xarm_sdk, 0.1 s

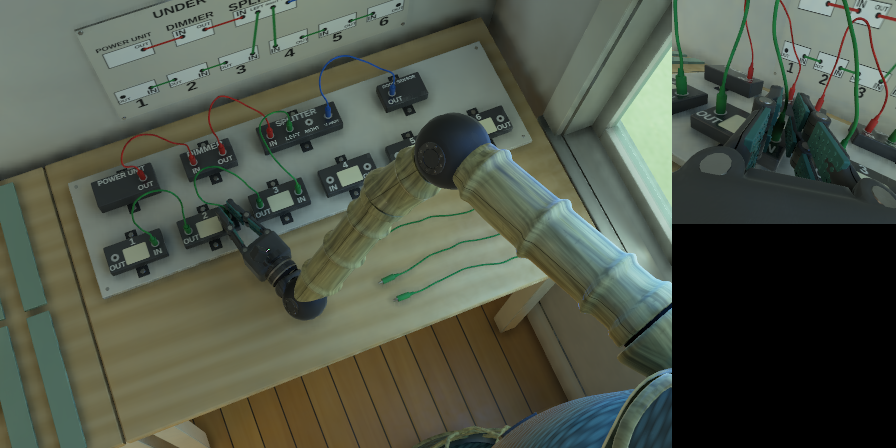R 831 156 70, 98 17 1, 17 -98 0, 16. Camera 224 287 1571, 30 -19 -94, -53 -85 0
arm.set_servo_cartesian([831.4, 156.1, 70.3, -38.2, -89.6, -131.8])
arm.set_gripper_position(119)

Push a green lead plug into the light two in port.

arm.set_servo_cartesian([831.0, 155.5, 70.3, -38.1, -89.7, -132.1])
arm.set_gripper_position(182)
